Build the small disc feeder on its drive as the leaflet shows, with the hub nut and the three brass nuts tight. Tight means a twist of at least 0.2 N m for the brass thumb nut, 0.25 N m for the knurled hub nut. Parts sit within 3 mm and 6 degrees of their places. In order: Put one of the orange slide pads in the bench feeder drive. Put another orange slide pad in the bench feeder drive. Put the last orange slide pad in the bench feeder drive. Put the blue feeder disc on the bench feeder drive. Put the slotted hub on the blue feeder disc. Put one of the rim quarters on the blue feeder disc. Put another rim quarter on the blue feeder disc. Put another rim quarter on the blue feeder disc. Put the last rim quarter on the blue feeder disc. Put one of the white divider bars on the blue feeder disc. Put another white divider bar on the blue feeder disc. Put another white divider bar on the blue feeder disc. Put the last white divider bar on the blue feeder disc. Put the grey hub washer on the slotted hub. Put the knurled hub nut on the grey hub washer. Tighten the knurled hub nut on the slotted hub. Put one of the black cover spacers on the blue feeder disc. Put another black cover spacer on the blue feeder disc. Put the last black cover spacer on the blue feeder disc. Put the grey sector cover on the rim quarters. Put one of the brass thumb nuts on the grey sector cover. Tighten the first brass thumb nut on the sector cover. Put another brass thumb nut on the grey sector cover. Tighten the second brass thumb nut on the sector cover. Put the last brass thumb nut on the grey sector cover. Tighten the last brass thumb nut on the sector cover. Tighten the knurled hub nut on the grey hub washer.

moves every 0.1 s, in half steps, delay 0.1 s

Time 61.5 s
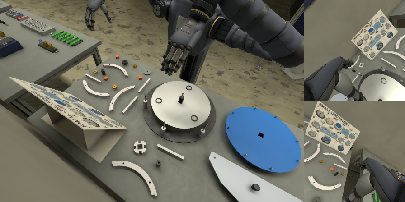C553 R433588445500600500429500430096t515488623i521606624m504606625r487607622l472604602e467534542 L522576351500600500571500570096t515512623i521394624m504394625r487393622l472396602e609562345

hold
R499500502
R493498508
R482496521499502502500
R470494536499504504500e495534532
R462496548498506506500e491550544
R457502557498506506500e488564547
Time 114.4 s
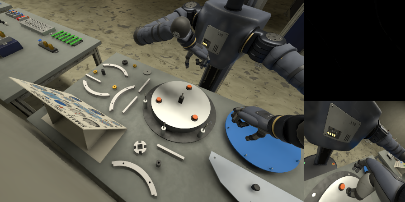C553 R560610382505600501600495500057t515511624i523583625m507583625r490540566l479539559e490598433 L589609302498600505524505403058t515489624i523417625m506416625r490460566l479461560e657585310

R561498428497518490500 L603500489510480501500
R559500427497518490500 L601498491510480501500
R560500426498518489500e535484453 L603500491509480503500
R562500424498518489500e525460464 L603502489508480503500
R562502426497520490500e524440466 L603500489508482503500
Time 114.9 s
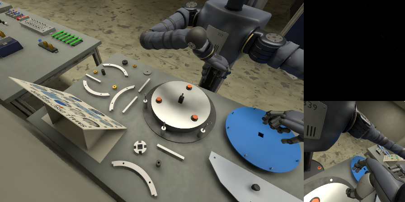C553 R576609364513599499598487485058t515510624i523583625m507583625r490540566l479539559e500593420 L615610300494599512540513409058t515490624i523417625m506417625r490460566l479461560e680583323

R561506428497520490500e526440469 L603500491509482503500
R558514429495518490500e532444469 L603504491509480503500
R556524431495518490500e536450470 L601512491509480503500
R552538436495520490500e535476472 L596528491507480505500e537482545
R548552442495520490500e533508471 L590542491507480505500e530476542
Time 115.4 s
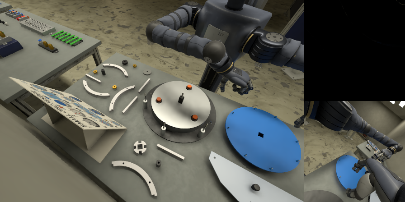C553 R593615343521597493592478467058t515510624i523583625m507583625r490540566l479539559e509580412 L645613298486597519556523421058t515490624i523417625m506417625r490460566l479461560e693580337

R540566452493518489500e527534478 L579560493507480505500e522488529
R530578462493518491500e520554484 L563576495507482505500e513502517
R522584474494518492500e511554493 L546588495507482505500
R516584484494516492500e507560498 L531592496507482505500
R507570492496514494500e499564508 L517578500505484504500
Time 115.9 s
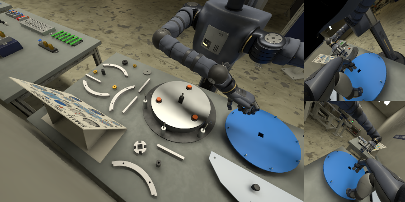C553 R601633334527595486584470455058t515510624i523583625m507583625r490540566l479539559e514592408 L660631297478595522567531432058t515490624i523417625m506417625r490460566l479461560e696580341

R503552499496510494500e499558510 L508560501503488503500
R499534502497506497500e499542508 L504540501501492503500
R500520500498504499500e500526506 L500522500
R502510501e501518504 L500510500500498500500
R500504500e501516504 L500504500
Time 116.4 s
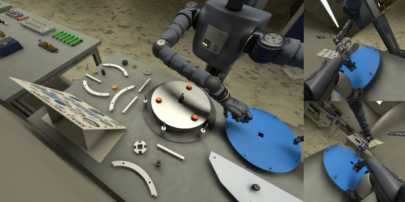C553 R602644333529594482580466450058t515510624i523583625m507583625r490540566l479539559e514603410 L661644296474594523572534439058t515490624i523417625m506417625r490460566l479461560e695581340

hold
hold
hold
R497512501 L497512503498498499500
R497526501 L496526505
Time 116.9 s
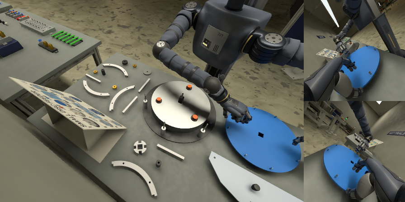C553 R602645333529594482580466450058t515510624i523583625m507583625r490540566l479539559e514605410 L661645297474594522572534440058t515490624i523417625m506417625r490460566l479461560e695581340

R497534501e506536508 L497532503
R498534499e509544510 L497530501
R503526497 L494524504
R511514493 L490514509
R515506493 L487506512499500502500
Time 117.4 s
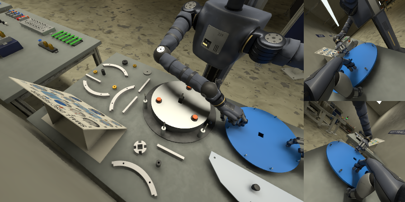C553 R602652332529594482580466450058t515510624i523583625m507583625r490540566l479539559e517612411 L660652298474594522572534440058t515490624i523417625m506417625r490460566l479461560e695582339

R515502493 L487502514
R510502495m500501500 L490500509
R505502498
Lt500497501
Rt500504501 Lt499496501
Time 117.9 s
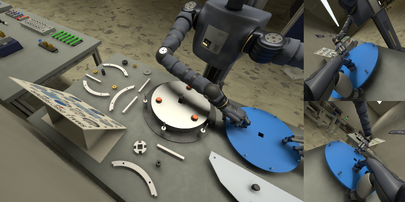C553 R604652331529594481580466450061t515507624i523583625m507583625r490540566l479539559e519612410 L658652300473594521572534440061t515493624i523417625m506417625r490460566l479461560e696582340

R503496499 L498494499
R503476499t500505500m499501501 L498474499t499495500
R502450501i500498500m500499500 L497450501t499494500
R496424505t501511499i500495500m500496499r500500498l500500498 L494426506t499493500
R489410509t501516499i500493500m500493499r500500497 L485412512t500492500
R478408516l501500497e471448505 L473410516
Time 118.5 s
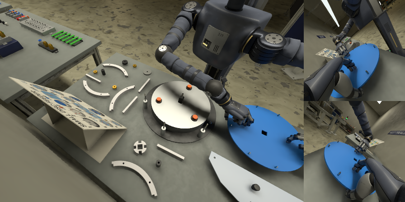C553 R603639331529594482580466450057t515509624i523580625m506581625r490540564l479539558e516605409 L656638300473594521572534440061t515493625i523417625m506417625r490460566l479461560e698580345

R464416519t500510500i500499500m500498500r500500497e463436510 L459418520t500491500
R449428525t500507500i500501500r500500497l501500497e452434523 L444430527t499490500
R438442533t500504500m500501500r500500497e445442536 L433442534
R429458539t500503500i500502500r500501498l500501499e444456544 L423458539t499489499
R424470541t500503500i500502500m500502501l499501500e443474554 L417470543t499489499
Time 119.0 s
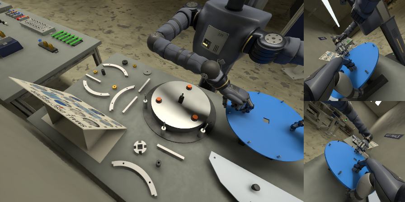C553 R588622338529594481580466450058t515507624i523580625m506581624r491540560l479539554e502591417 L642622307474594521572534440059t515491625i523417625m506417625r490460566l479461560e701577349

R420480540t500503500m500502501r499501501e449496556 L415482544
R420488540r499500502l500500502e451508561 L415490543
R420494542t500506500e455508563 L415496543
R420496542t500509500i500499500m500499499e459508564 L415498543
R420496542t500510500r500500499l500500499e466522562 L415496543
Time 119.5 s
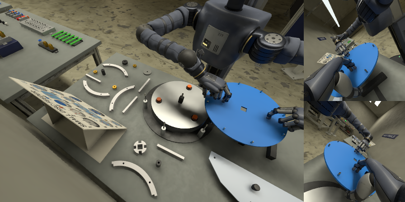C553 R569620348529594481580466450062t515505624i523581625m506582625r490541562l479540556e489593434 L622620317474594522572534440057t515489624i523417625m506417625r490460566l479461560e700577347

R422496543 L415496543
R420496542m500499500r500501498l500501498 L415498544
R420496542 L415498544t499493500
R420496542t500508500 L417498543
R420496542e483502555 L417498543t500493500
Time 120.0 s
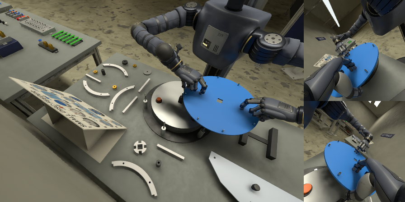C553 R546620359529594481580466450061t515505624i523581625m506581624r490542560l478541554e482599451 L599620327474594522572534440058t515489624i523417625m506417625r490460566l479461560e694579338

R420496542503500499500t500507500m500501500e485500556 L415498543t500493500
R420496542t500506500i500501500r500499501l501499501e488502553 L415498543
R420498542r500499502e491504550 L415500543
R422502541t500505500l501499502e493502544 L418504541
R430522537t501506500 L426520538
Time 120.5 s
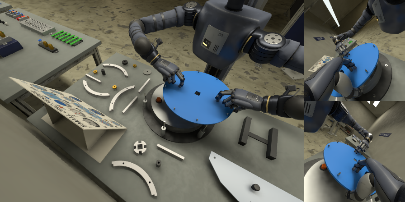C553 R522621371529594482579466450062t515505624i523581625m506582624r490541561l479540555e479600465 L575621339474594522572534440058t515490624i523417625m506417625r490460566l479461560e681583324

R443538529t501508501 L441540530
R469546517i500499500l500500499 L464548517
R492546506t500509500m500499500r500501499l500501499 L487548506
R504534501t500507500i500502500m500501501r500500502l500500502 L500534500
R504518499t500508500l500500502 L502520501t500494500
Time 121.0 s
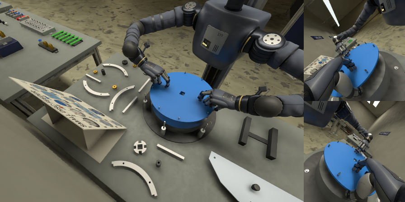C553 R514632375530594482579466450061t515505624i523581625m506582624r490541561l478540555e479606471 L567631343474594522572534440058t515490624i523417625m506417625r490460566l479461560e673587319

R503506499t500508500 L499508502
R503500499t500509500m500501500r500500502l500500502 L497502501
Rt500510500r500500502 L498500499
Rt500511500 Lt499493500
Rt500511500r500499501
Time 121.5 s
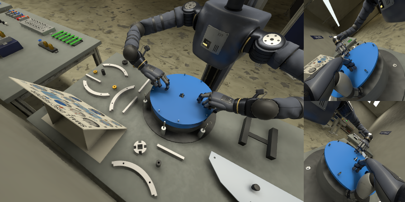C553 R514634375529594482579466449062t515506624i524583625m506584625r490541565l478540559e480607471 L567633343473594522572534440059t515490625i523417625m506417625r490460566l479461560e673587319

Rt500512500
hold
Rt501512500l501499501 Lt499491500
Rt501512500m500499500
Rt501512500 Lt499491499
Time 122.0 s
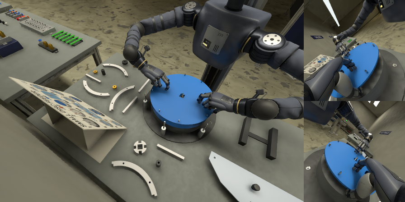C553 R514634375529594482579466449060t515509624i524583625m506584625r490540566l479539560e480607471 L567633343473594522572534440060t515492625i523417625m506417625r490460566l479461560e673587319

Rt501512500 Lt499490499
R505498498500498500500t501512500 L500502500500500500500
R504500495m500498500 L500504500503500499500t499489500
R506504496502498501500t500512500 L500508500
R505506498 L499510502500500500500
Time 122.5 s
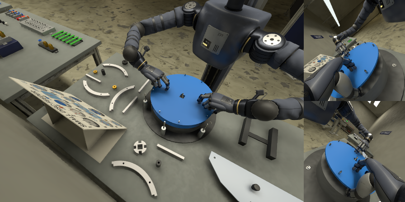C553 R513635374529594483580466450059t515510625i524583625m506584625r490540566l479539560e480607470 L567635343474594523572535440059t515491624i523417625m506417625r490460566l479461560e673587319

R505506498 L499510502
R505506498 L499508502t500489499
R507508498 L498510499
R507508498t500513499e500498500 L498510499
R505508498e499496502 L497510501t499489500
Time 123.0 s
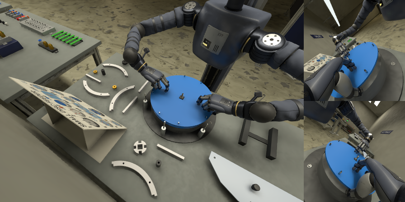C553 R513637374530594484580466450059t515509625i524583625m506583625r490540566l479539560e480608470 L567638343474594523572535441058t515490624i523417625m506416625r490460566l479461560e673587318

R505508498m500499501 L497510501t499490500
R507508498 L498510499
R507506498 L498508499
R507504498
Rt501514499
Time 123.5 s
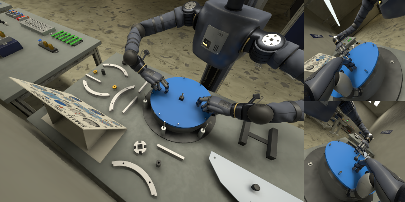C553 R513640374530594483580466450059t515509625i524583625m506583626r490540566l479539560e480609470 L567640343474594523573535441058t515490624i523417625m506417625r490460566l479461560e673588318

L497500501t499489499
hold
R505498498 L500498500
R497498503 L506498494
R489496509t501514498m499498500 L515498488t499489500
R483494513 L519496483
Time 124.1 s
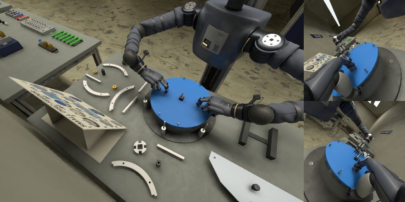C553 R512640375530594483580465450054t516515624i524583625m506586626r490540566l479539560e480609471 L569640342473594523572535441053t515484624i523417625m506416625r490460566l479461560e674587319

R480494514t500508499 L521494482t499495500
R486496510t499503499m500496499 Lt499499500
Rt499499500m501500499 L506500496t500506500
Rt499496501 Lt501509500
Rt500491501m500502500 Lt501508500
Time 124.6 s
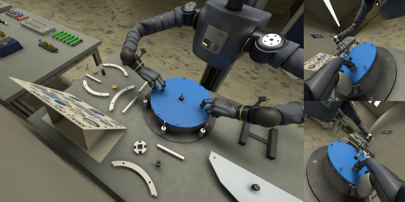C553 R509639377529594483580466450048t515520623i524583625m506582625r490540566l479539560e480608472 L571639340474594523572535440053t514485624i523417625m506416625r490460566l479461560e676586320

Rt500491501
hold
R500492500 L498490499500498500500
R500468500501504503500 L498464499498494499500
R501442503502510505500t500499500 L491440497498488499500
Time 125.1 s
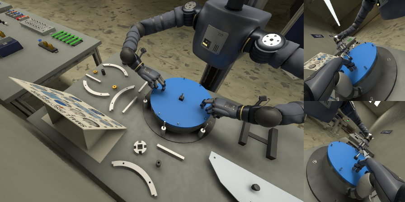C553 R509636377529594484580467449057t515511624i524583625m506583625r490540566l479539560e480607472 L571636339473594522574534442057t515489624i523417625m506416625r490460566l479461560e677585321

R500430513505520510500e488452528 L473428493497478497500
R495430521508530513500e488440540 L451432483496468492500t500506500i500495500m500495500
R488440534512534513500e492438554 L431448474496462492500t500507500i500493500m500494500
R481454548512534513500e498448561 L418464467496462492500m500495500
R477472560512532513500 L413478463496462492500
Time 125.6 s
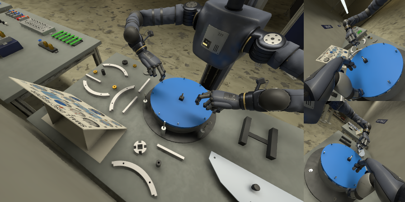C553 R506620385513598486566481428058t515510624i524583625m506583625r490540566l479539560e477593484 L557621333474596511589528464069t515495624i523411626m506411625r490460566l479461560e669587316

R475484565515532512500 L411488465496462492500
R474494567516534510500 L411496465498462493500
R476498564514532509500 L411500463498460493500e411504471
R480500552513524506500 L409502462497460490500
R485500537511518506500 L409500462497462490500
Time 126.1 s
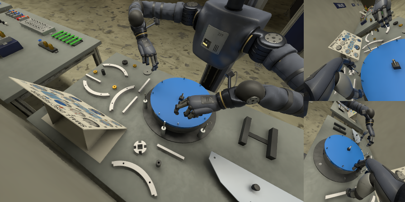C553 R499618403501600497543497410058t515510624i524583625m506583625r490540566l479539560e480587501 L531619322481598500598519500070t515496624i523410625m506411625r490460566l479461560e644590307

R490500522508512503500 L409502462499462491500
R494500513504506501500 L410504460501462492500
R497500508502502501500 L410506460501462492500
L412510461501460492500e395492510
L413522463501460492500e397492517
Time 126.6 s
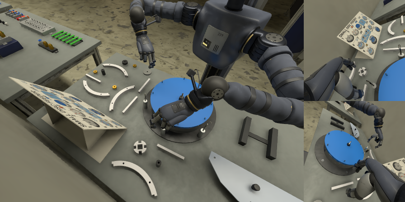C553 R498618405500600500538500408058t515510624i524583625m506583625r490540566l479539560e481586504 L509620312488599497594512532070t515496624i523410625m506411625r490460566l479461560e616590306

L418534463501462492500
L425552466503462491500
L437568469503462491500
L452582479503462492500
L469586485503464492500
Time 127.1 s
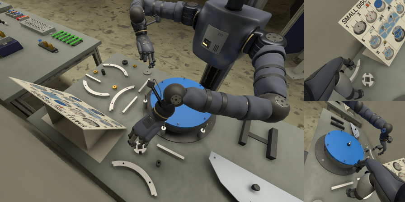C553 R497618405500600500539500408058t515510624i524583625m506583625r490540566l479539560e481586504 L490636303497600498575503566070t515496624i523410625m506410625r490460566l479461560e592593314

L484576490504470495500
L494560494503478497500e478518516
L499540497501486498500
L500520500501492498500
L502510501
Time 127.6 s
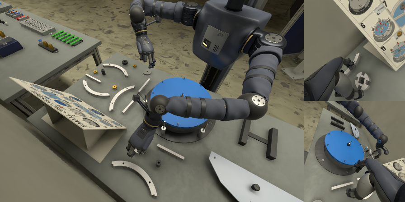C553 R498618405500600500539500408058t515510624i524583625m506583625r490540566l479539560e481586504 L488648302500600500564500577070t515496624i523410625m506410625r490460566l479461560e586598318

hold
R500500500
hold
hold
L502512501
L503526503
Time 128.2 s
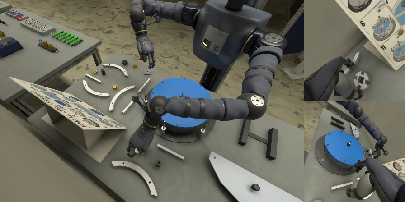C553 R497618405500600500539500408058t515510624i524583625m506583625r490540566l479539560e481586504 L488649302500600500565500576070t515496624i523410625m506410625r490460566l479461560e586598318

L503534503
L501532503
L500526500
L500518500t500495500i500504500m500504500
L500510500t500487500i500511500m500512500
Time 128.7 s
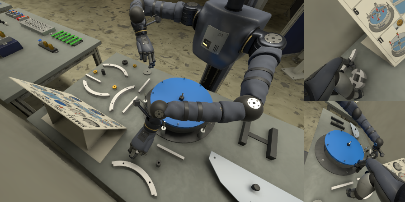C553 R497618405500600500539500408058t515510624i524583625m506583625r490540566l479539560e481586504 L489656302500600500564500576069t515495624i523411625m506411625r490460566l479461560e586602319

Li500512500m500512500
Lt500497500i500501500m500501500
Lt501489499i500502500m500502499r500500498l500499498
Lt502481497i499506499m500506498r500500497l501500497
Lt502479497i499510499m500509498r500500497l501499497
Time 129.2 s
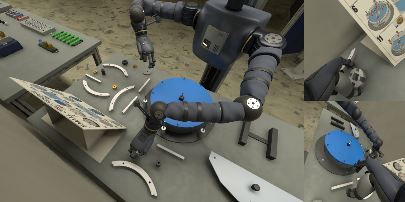C553 R497618405500600500539500408058t515510624i524583625m506583625r490540566l479539560e481586504 L489657302500600500564500576054t515486624i524417626m506418625r490460564l479461558e586602319

Lt501479497i499513499m500512498r500500497l501499498
Lt501479497r500500497l500500498
Lm500512498r500500497l500500498
Lt501478496r500500497l500500498
hold
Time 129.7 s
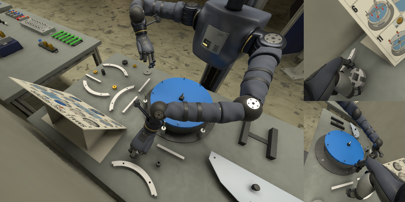C553 R497618405500600500539500408058t515510624i524583625m506583625r490540566l479539560e481586504 L489657302500600500565500576053t515487624i524418625m506419625r490460559l479460554e586602319

Lr500499498l500499498
L500494500
L502472501499502502500
L501444503499504502500r499499498l500499499
L505420504500510500500e509458486
L507406509500516500500
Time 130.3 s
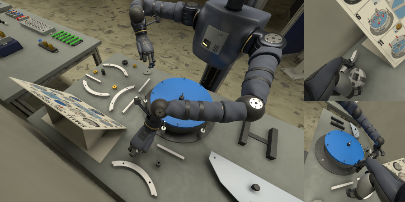C553 R497618405500600500539500408058t515510624i524583625m506583625r490540566l479539560e481586504 L489646303500600500567500574053t515486624i524418626m506419625r490458556l478458551e587597317

L516402516500518500500r500498499l500500499
L525406526501518498500
L536416538501520498500
L545426547500520500500
L556444558500518500500e543472479
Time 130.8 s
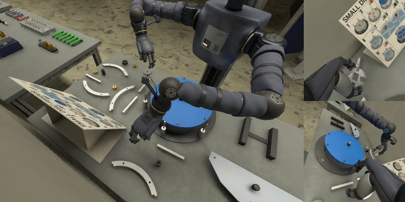C553 R497618405500600500539500408058t515510624i524583625m506583625r490540566l479539560e481586504 L495624309500600500578500562053t515486624i524418626m506419625r490457555l478458551e595588312

L564462567501518498500
L567478570501520498500
L568490572503520499500
L570498573503518499500
L569502575501518498500
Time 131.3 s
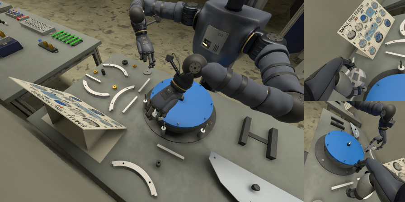C553 R497618405500600500539500408058t515510624i524583625m506583625r490540566l479539560e481586504 L514616330499600499589501546053t515486624i524418626m506419625r490457555l478458551e608586307

L569502575501520498500e537496490
L569502575503520499500e537494492
L569502575503518499500
L570508573503518499500
L563524569501520498500
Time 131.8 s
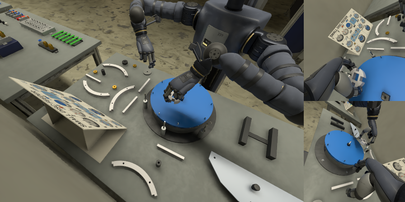C553 R498618405500600500539500408058t515510624i524583625m506583625r490540566l479539560e481586504 L531617348499600499595501531053t515486624i524418626m506419625r490457555l478458551e617586306

L556540560501518498500
L534550537
L512552515503504499500
L501540503
L500524500
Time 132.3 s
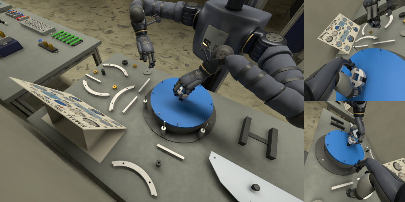C553 R497618405500600500539500408058t515510624i524583625m506583625r490540566l479539560e481586504 L540629358500600500598500521053t515486624i524418626m506419625r490457555l478458551e621592306

L500510500
L500504500
hold
hold
hold
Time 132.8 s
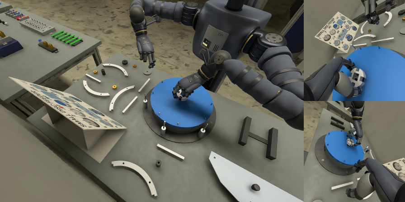C553 R497618405500600500539500408058t515510624i524583625m506583625r490540566l479539560e481586504 L540630358500600500598500521053t515486624i524418626m506419625r490457555l478458551e621593306

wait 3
L501504503
L501508503
L499510502e500500500
L500510500e499498502
L500510500t500478496
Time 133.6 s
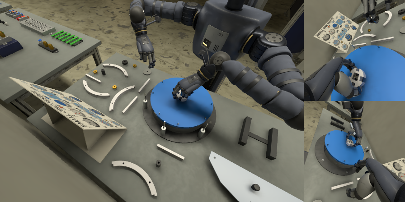C553 R497618405500600500539500408058t515510624i524583625m506583625r490540566l479539560e481585504 L540633359500600500598500521053t515486624i524418626m506419625r490457555l478458551e621593306

L500510500
L500510500
L500512500
L502512501
L502508501
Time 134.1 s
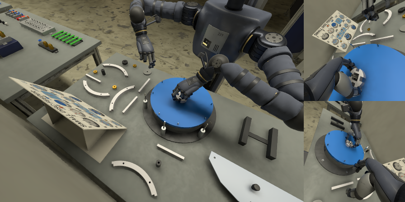C553 R497618405500600500539500408058t515510624i524583625m506583625r490540566l479539560e481586504 L540635359500600500598500521053t514486624i524418626m506419625r490457555l478458551e621595306

L500504500
hold
hold
Lt501481497i499510499m500509498
Lt501492500i499504500m500504500
Lt500501500i500499500m500499500
